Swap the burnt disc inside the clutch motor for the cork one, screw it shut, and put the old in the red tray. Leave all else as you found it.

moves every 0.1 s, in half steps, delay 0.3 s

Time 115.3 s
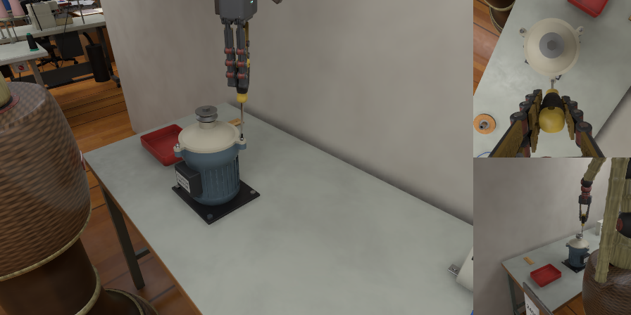C534 R500565428500600500520500598031e416433414

R494488496498618500500
R494492498498620500500
R494496498500620500500
R494496498500620500500
R492496499500622500500
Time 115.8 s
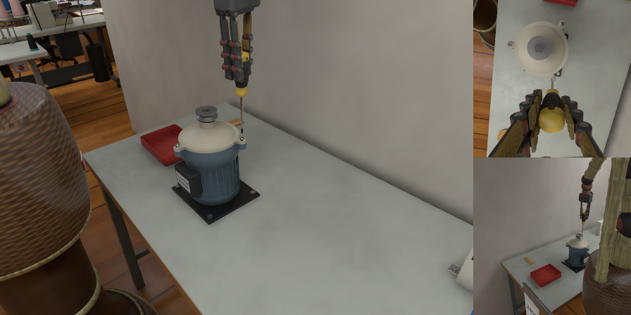C534 R499562427500600500578500562031e414432413

R492496501500622500500
R494496502500622500500
R494498504500620500500
R494496504498620500500
R494496504500622500500
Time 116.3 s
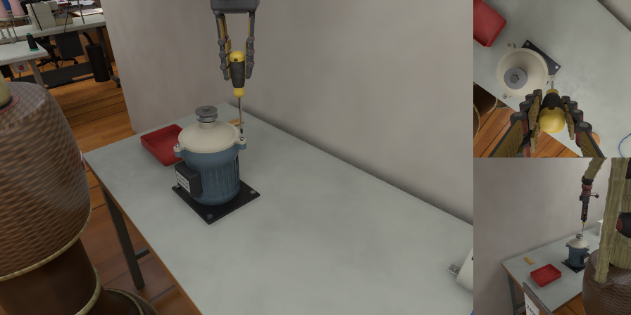C534 R498561427500600500592500461031e413431413

R496496504500622500500
R498496502500622500500
R500496502500622500500
R500496504500622500500
R500498504500622500500
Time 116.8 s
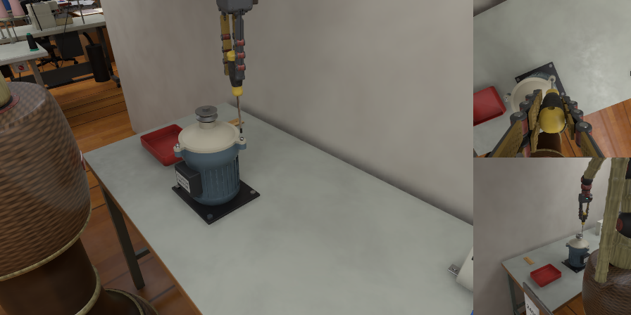C534 R498562429500600500509500400031e413431414

R500496504500620500500
R502496502500620500500
R502496500500622500500
R502496498500622500500
R502496498500614498500
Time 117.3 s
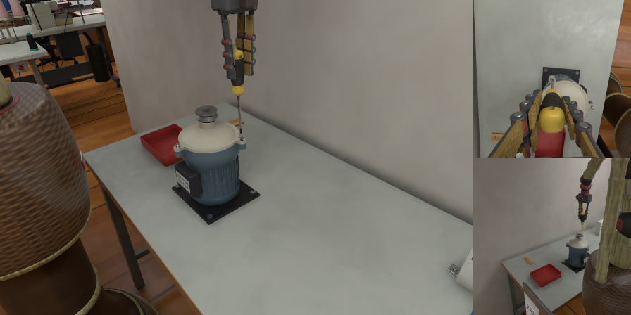C534 R498562430500600500423500436031e414432414

R502496498500574498500
R498496500500530500500
hold
hold
R498498496
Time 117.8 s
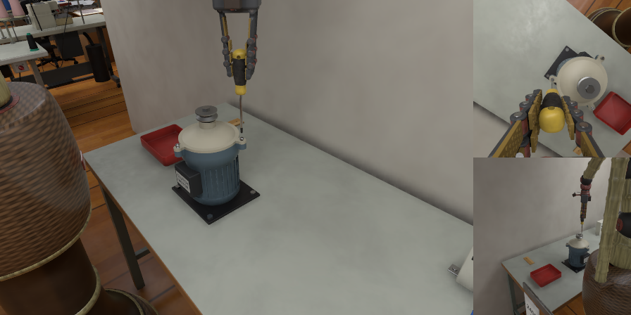C534 R499562429500600500404500527031e414432414

hold
R498496496
hold
hold
hold
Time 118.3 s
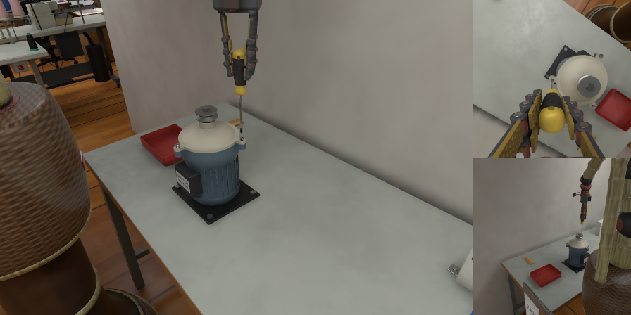C534 R499562429500600500404500528031e414432414

R496512498500486500500
R496526498500466500500
R496524498500432500500
R496506500500400498500
R494504498500382498500
R494504498500378498500
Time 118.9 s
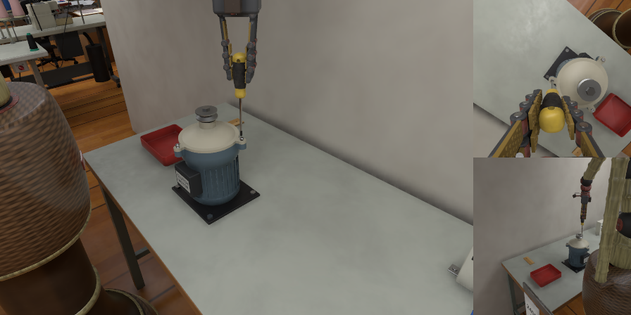C534 R499565429500600500401500512031e416433414

R496504498500378500500
R496504498500378500500
R496504496500378500500
R496504496500378500500
R496504496500378500500
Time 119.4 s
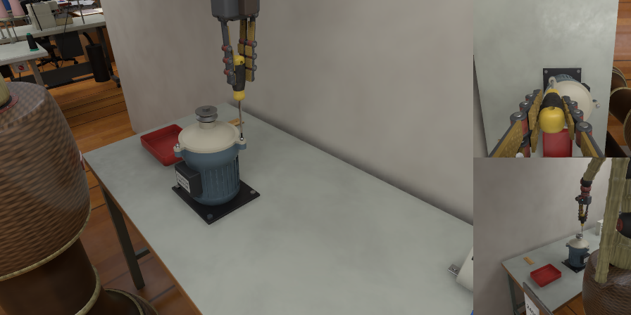C534 R499565429500600500439500421031e415433414

R496504496500378500500
R498504496500378500500
R498504496500378500500
R498504496500378500500
R498504496500378500500
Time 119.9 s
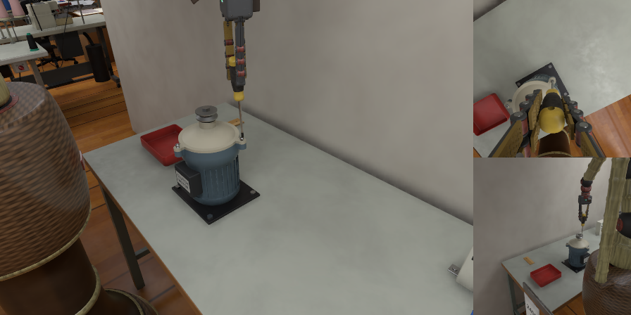C534 R498565429500600500541500409031e415433414

R498504498502378500500
R500498498502378498500
R498498498502378498500
R498498498502378498500
R500496500500378498500
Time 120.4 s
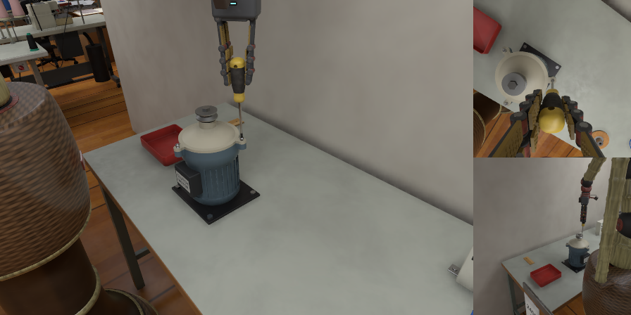C534 R499565428499600500600501493031e416433414

R500496500500378500500
R500496502500380500500
R500496500500390500500
R498486500500440500500
R498476498500502500500
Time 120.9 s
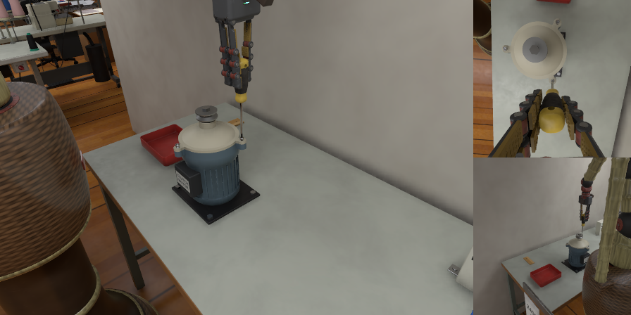C534 R499565428500600500553500585031e416433414

R496474498500564500500
R496480496500602500500
R496488498498618500500
R496492498498620500500
R494496500498620500500
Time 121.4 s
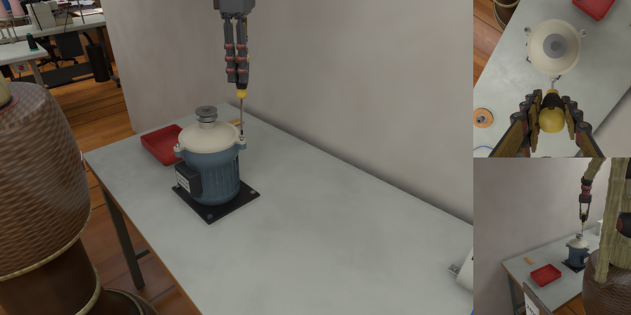C534 R499562428500600500546500589031e414432413

R494498500500620500500
R494496500500622500500
R494496500500622500500
R496496500500622500500
R496498502500620500500
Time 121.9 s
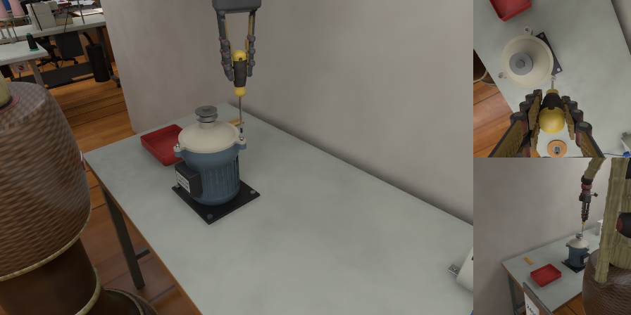C534 R499561428500600500600500503031e414432413

R496496502498620500500
R496496502498622500500
R498496502500622500500
R498496502500622500500
R498496502500622500500
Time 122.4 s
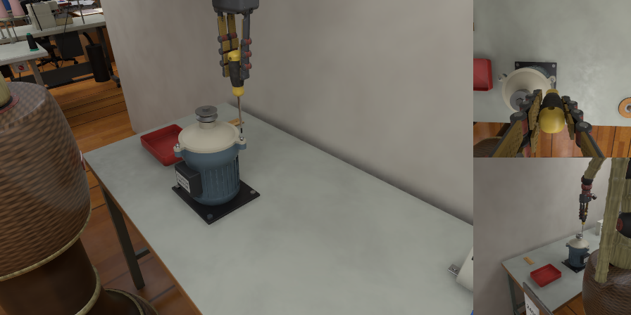C534 R498561428500600500550500414031e413431414

R500496502500622500500
R500496502500620500500
R500496502500620500500
R500496500498622500500
R500496500498622500500
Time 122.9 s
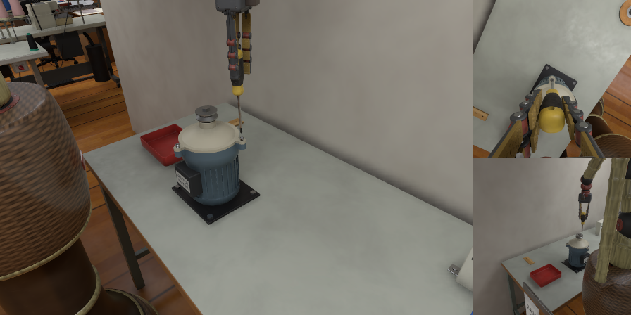C534 R498561429500600500447500415031e414432414

R502496500500622500500
R500496498500614498500
R500496498500574498500
hold
R498496500500504500500
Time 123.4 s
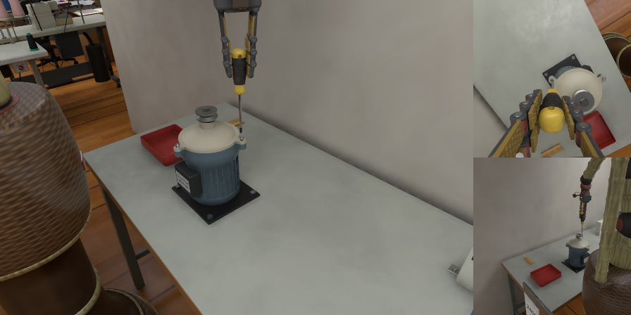C534 R499561429500600500400500506031e414432414

hold
R498500498500498500500
R496514498500486500500
R494526498500468500500
R494520498500432500500
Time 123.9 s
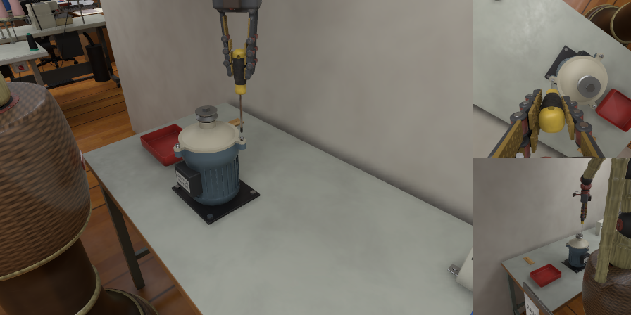C534 R499561429500600500404500528031e414432414

R496504500500400500500
R496502500500382500500
R496502498500378500500
R496502498502378500500
R494502498502378500500
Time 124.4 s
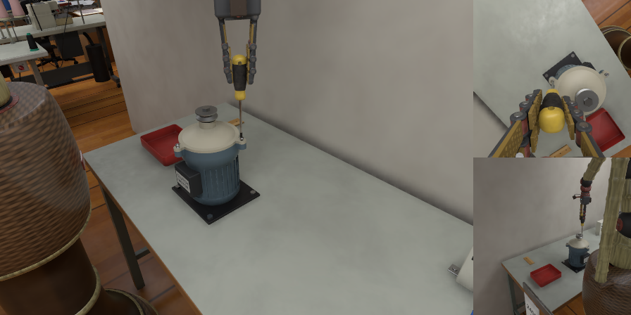C534 R499565429500600500404500474031e416433414

R494502498500378500500
R494502498500378500500
R496502496500378500500
R496502496500378500500
R496502496500378500500
